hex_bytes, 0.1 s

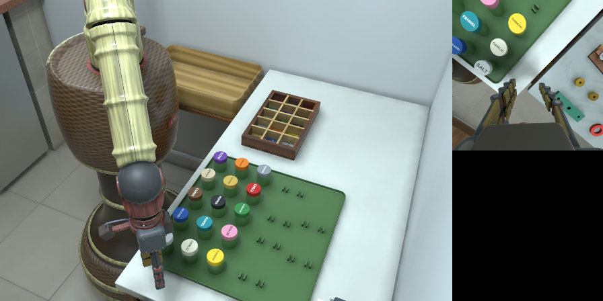R -153 861 569, 0 100 -1, 35 -1 -94, 55. Camera 1702, 0 66 75, 100 0 0

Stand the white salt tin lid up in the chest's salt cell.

8656F1806800800800955
